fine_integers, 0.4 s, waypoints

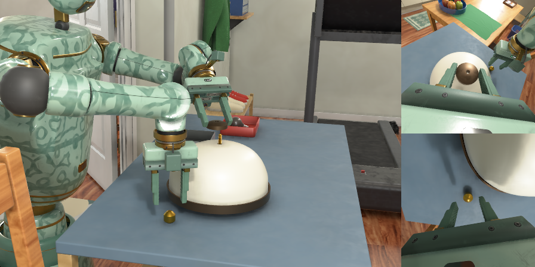R 490 -318 57, 0 0 -100, 92 39 0, 50. L 562 -139 188, 39 -71 -59, -87 -48 1, 50. Base. Camera 732 -1356 526, -16 94 -29, 98 17 2
48987,-31811,5717,-17374,-26164,45,4964,56209,-13937,18802,21166,-12424,10617,5015,0,0,0

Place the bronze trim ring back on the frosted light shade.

48974,-31788,5733,-17371,-26165,42,4964,57345,-15699,18008,21214,-12381,10768,4626,-1,-11,-2
